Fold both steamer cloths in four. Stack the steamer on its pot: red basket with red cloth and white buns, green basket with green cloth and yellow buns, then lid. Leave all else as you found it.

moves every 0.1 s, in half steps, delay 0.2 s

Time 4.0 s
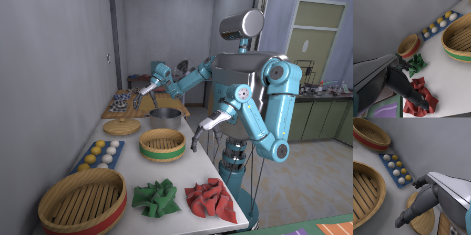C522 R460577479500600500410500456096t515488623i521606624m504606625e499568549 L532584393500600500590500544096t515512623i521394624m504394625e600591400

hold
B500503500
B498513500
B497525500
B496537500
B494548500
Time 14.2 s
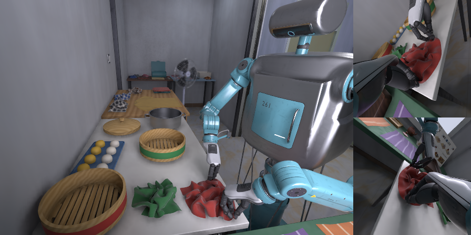C522 R541619391500600496492496400000t513543625i522544623m503549626e550583487 L549620349496600501590504456000t514462626i521452625m507450626e640591341

R491458507497508501500 L490456502501494503500
R487456510496510500500 L490454502501494503500
R484452511496514500500 L488452503502492505500
R484450513495518502500 L486452503502492505500
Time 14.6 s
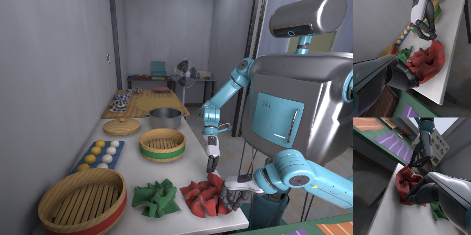C522 R539611392499600494487494401000t513543625i522544623m503549626e549581488 L548611349495600502591506460000t514462626i521452625m507450626e638590340

R480452515495518502500 L483452504504490506500
R478454516493520501500 L481454505503490508500
R475456517492522503500 L478454506503490508500e474500510
R475460517492522503500 L478460506501492507500
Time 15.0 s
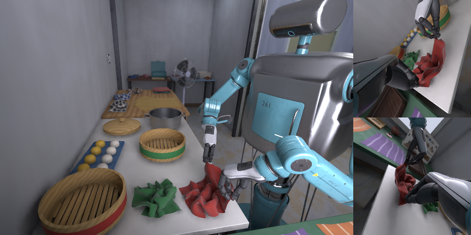C522 R535601395498599490475490404000t513544625i522544624m503549626e548580490 L544601350490599504593510466000t514462626i521452625m507450626e634589340

R475466517492520503500 L479464504501492507500
R477470518494520504500 L481470505501492507500
R479474517494520504500 L481474503503492508500
R480478515495518502500 L482478505503492508500
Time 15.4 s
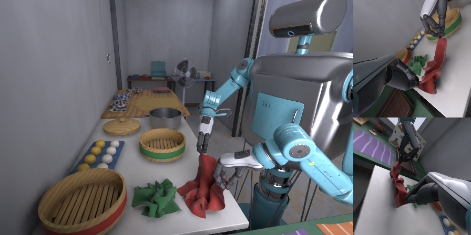C522 R530593398494599485461484409000t513544625i522544624m503549626e548579493 L540593351485599504595516472000t514462626i521452625m507450626e629589341

R482482512495516502500 L485480504501492507500
R489488506 L490488502
R497496503
hold
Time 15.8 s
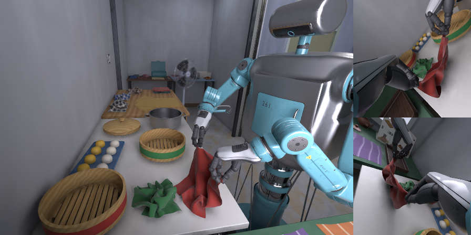C522 R526588401490598482451479416000t513544625i522544624m503549626e548579494 L536588352480598505595521477000t514462626i521452625m507450626e626589343

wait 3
R495488502497502501500 L496490500501498503500
R489476504497504503500 L489478500500496504500
R484468506494506504500 L485466500502496505500
R482466505494506504500 L483464499502496505500e481488489
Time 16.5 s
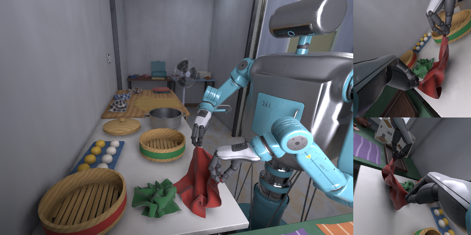C522 R526588401489598482450479416000t513544625i522544624m503549626e548579495 L536588352479598505595521478000t514462626i521452625m507450626e625589343

R480460506494506504500 L483460499501494507500e484482478
R477454508493506506500 L481456498500492509500e480482480
R476450509493508506500 L478450499500492509500
R474446510493508506500 L476446500502492510500
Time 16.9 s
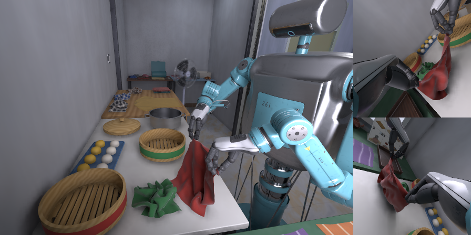C522 R522580402486597478447474419000t513544625i522544624m503549626e546577495 L532580352475597505595526481000t514462626i521452625m507450626e621586341

R473444508491508505500 L474444500502492512500
R473446508491508507500 L477446499502492512500e473476477
R474450509492508508500 L477450499500494509500e476474474
R476452509493506506500 L479452498500494509500e473478486
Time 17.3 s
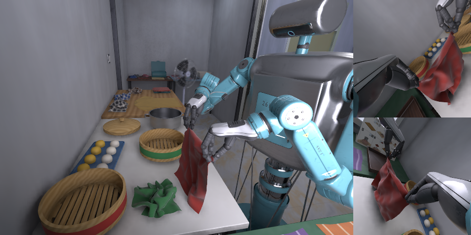C522 R516569404481595474444468423000t513544625i522544624m503549626e542574494 L527569352468595504594533487000t514462626i521452625m507450626e614583340

R479456508494506504500 L480456500502494510500
R482462507494506504500 L482462501501494507500
R483466504494506504500 L485468500501494507500e483482488
R487472505496504505500 L487472499501496507500e493478475
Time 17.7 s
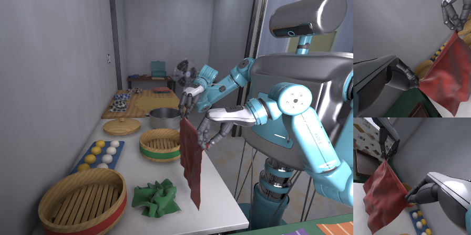C522 R511559406476592470442462428000t513544625i522544624m503549626e539571493 L522559351461592503592539491000t514462626i521452625m507450626e609578337

R492484503 L494484498
L498492499
hold
hold
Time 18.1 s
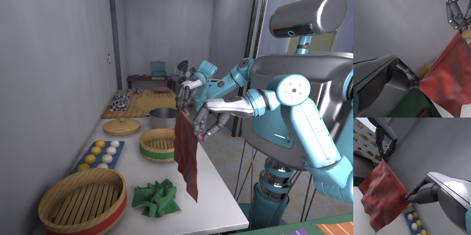C522 R509553407472591468441458431000t513544625i522544624m503549627e537569492 L520553351458591503590542494000t514462626i521452625m507450626e607574334

hold
hold
hold
hold
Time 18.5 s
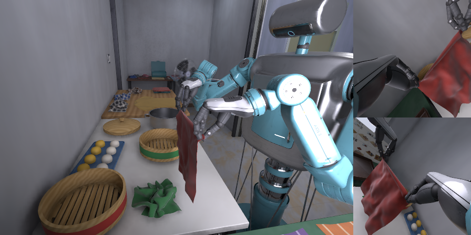C522 R508553406472591468441458431000t513544625i522544624m503549627e537569492 L520553351458590503590543494000t514462626i521452625m507450625e607574334

hold
hold
hold
hold
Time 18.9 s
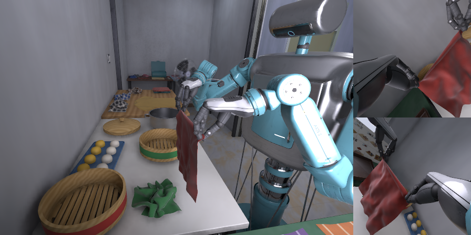C522 R508553407472591468441458431000t513544625i522544624m503549627e537569492 L520553351458590503590543494000t514462625i521452625m507450625e607574334

hold
hold
hold
hold
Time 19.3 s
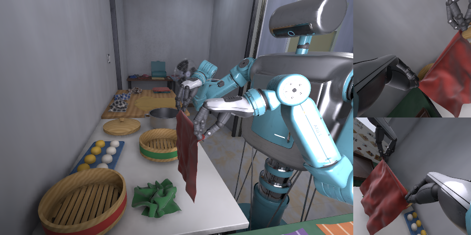C522 R508553407472591468441458431000t513544625i522544624m503549627e537569492 L520553351458590503590543494000t514462625i521452625m507451625e607575334

hold
hold
hold
hold
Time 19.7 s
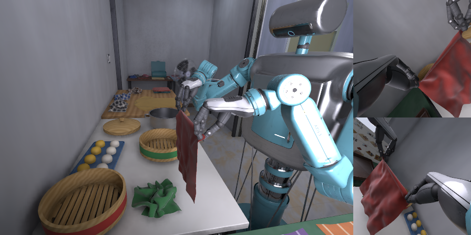C522 R508553407472591468441458431000t513544625i522544624m503549627e537569492 L520553351457590503590543494000t514462625i521452625m507451625e607574334

hold
hold
hold
hold
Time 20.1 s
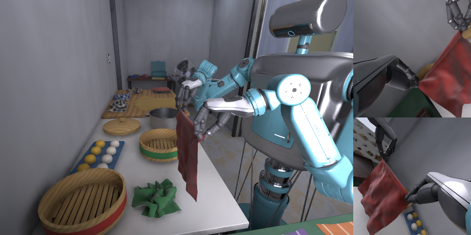C522 R508553407472591468441458431000t513544625i522544624m503549627e537569492 L520553351458590503590543494000t514462625i521452625m507452625e607575334

hold
hold
hold
hold
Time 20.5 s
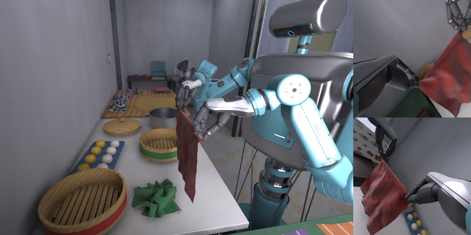C522 R508553407472591468441458431000t513544625i522544624m503549627e537569492 L520553351458590503590543494000t514462625i521452625m507452625e607574334

hold
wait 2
R496510500 L496508498
R494520499 L494516498499500497500
R494526499501500498500 L493522497
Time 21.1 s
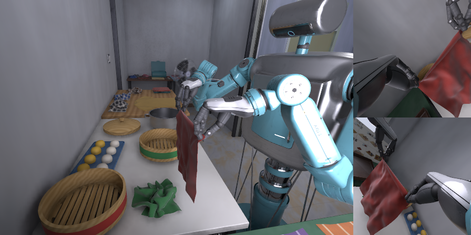C522 R508553406472591468441458431000t513544625i522544624m503549627e537569492 L520553351457590503590543494000t514462625i521452625m507452625e607574334

R494528499 L494522498
R496528498501500498500 L496522500
R498528499 L496522500499500497500
R498528499503502499500 L498522499
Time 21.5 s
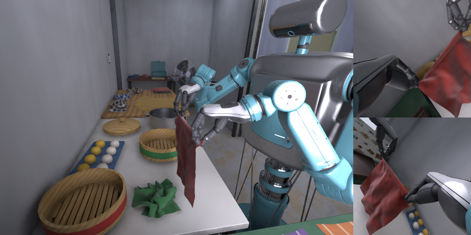C522 R507559406473591469441459431000t513544625i522544624m503549627e539571494 L518558351459591503591541494000t514462625i521452625m507452625e608576334

R497530501503502497500 L500524500500500496500
R502532501503500497500 L504528500
R508532501 L508528501500500496500
R520532504503500497500 L518528503500500496500
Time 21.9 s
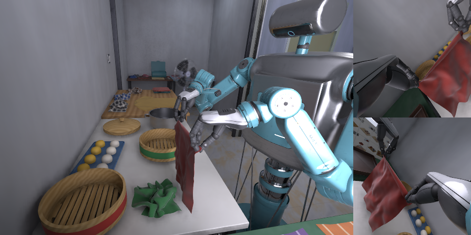C522 R507565406475592470440461430000t513544625i522544624m503549627e541573495 L518563351461592502592539494000t514462625i521452625m507451625e609577335

R528530506503500497500 L528530506500500496500
R532530507504500495500 L532532507500500496500
R533532505504500495500 L532532507501500494500
R532534507506500496500 L530532506499500493500
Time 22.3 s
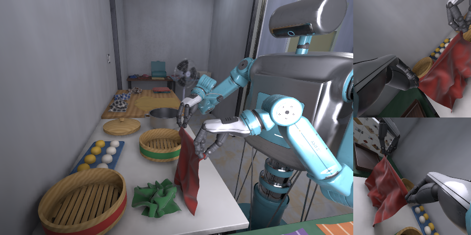C522 R511572407476593472439463429000t513544625i522544624m503549627e545576497 L522569352463593502593537494000t514462625i521452625m507451625e614580335

R533534505506500496500 L533534505499500493500
R533532505506500496500 L533532505500500491500
R533532505507500494500i497485492 L533532505500500491500
R532532507507500494500 L532532507500500491500
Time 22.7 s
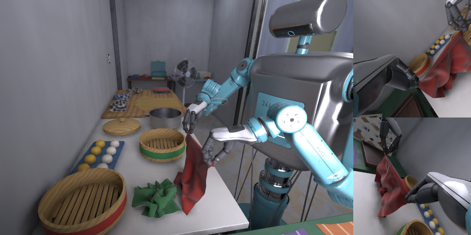C522 R518579408479595476438468428000t513544625i522544624m503549627e549579499 L529576353468595502594532494000t514462625i521452625m507451625e620583336

R532532507505500493500 L532532507501500494500
R532530507504500495500 L532530507501500494500
R533528505506500496500 L530528506500500491500
R531526505506500496500 L530526506500500491500
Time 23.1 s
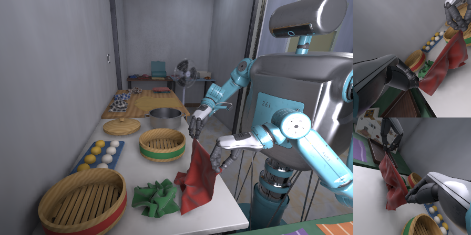C522 R525585410483596479437473427000t513545625i521545624m503550627e553581501 L536582355473596502596527494000t514462625i521452625m507451625e627586336

R528526506506500496500 L528526506499500493500
R526524505504500495500 L526524505499500493500
R524522504504500495500 L524522504499500493500
R523522503504500495500 L523520503501500494500
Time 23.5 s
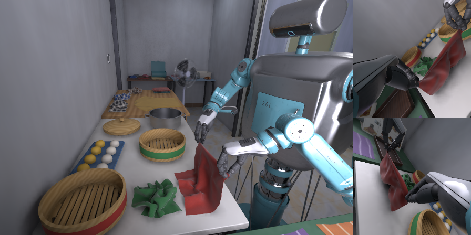C522 R531591411486598483437478426000t512546624i521545624m503551628e557583501 L542588356478597501597522494000t514462625i521452625m507451625e632587336

R522518505506500496500 L522518505501502494500
R522516505506500496500 L522516505501500494500
R520516504 L520516504501500494500
R520514504503500497500 L520516504500500496500
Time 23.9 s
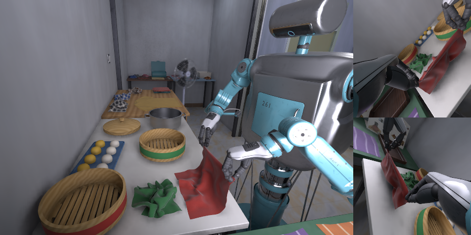C522 R536595412489598487436483425000t512546624i521545624m503551628e560585502 L547592357482598501598518494000t514462625i521452625m507451625e637588337

R518512503503500497500 L518514503500500496500
hold
R504504502 L503504499499500497500
hold
